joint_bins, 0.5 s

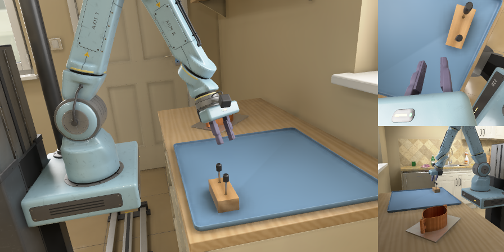R joints 6 17 -2 139 -72 25 -68, 414 -118 132, 18 -38 -91, -91 -42 0, 30. Torso joints 499. Base. Camera 239 -766 406, 14 94 -33, 98 -17 -9

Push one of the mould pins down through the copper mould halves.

164 135 106 122 138 115 119 106 128 128 128 128
